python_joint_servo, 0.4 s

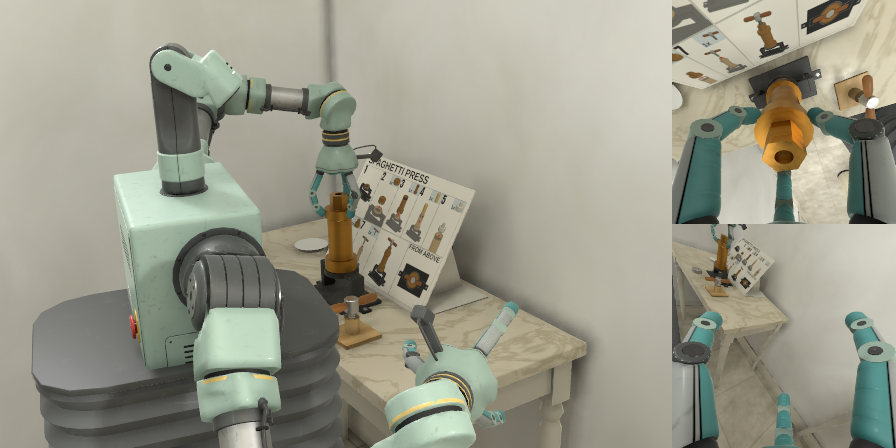R joints -11 38 53 135 -95 95 -144, 325 -307 284, 60 77 -21, 78 -62 -5, 142, tips 0 -82 147, 71 41 147, -71 41 147. L joints -34 113 25 90 -100 95 -88, 427 532 218, 0 0 -100, 37 -93 0, 60, tips 0 38 146, 33 -19 146, -33 -19 146. Torso joints 301. Base. Camera -118 -1155 807, 29 90 -33, 95 -32 -4
right.servo_j([-0.192, 0.672, 0.931, 2.357, -1.651, 1.657, -2.511])
right.gripper.move(0.142)
right.move_thumb(0.000, -0.082, 0.147)
right.move_index(0.071, 0.041, 0.147)
right.move_middle(-0.071, 0.041, 0.147)
left.servo_j([-0.594, 1.965, 0.440, 1.567, -1.739, 1.659, -1.530])
left.gripper.move(0.060)
left.move_thumb(0.000, 0.038, 0.146)
left.move_index(0.033, -0.019, 0.146)
left.move_middle(-0.033, -0.019, 0.146)
torso.move(0.301)
base.move(0.000, 0.000, 0.000)

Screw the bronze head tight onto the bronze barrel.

right.servo_j([-0.189, 0.675, 0.933, 2.358, -1.650, 1.658, -2.505])
left.servo_j([-0.576, 1.982, 0.405, 1.562, -1.710, 1.642, -2.203])
left.gripper.move(0.045)
left.move_thumb(0.000, 0.019, 0.140)
left.move_index(0.009, -0.004, 0.137)
left.move_middle(-0.010, -0.006, 0.138)
torso.move(0.300)
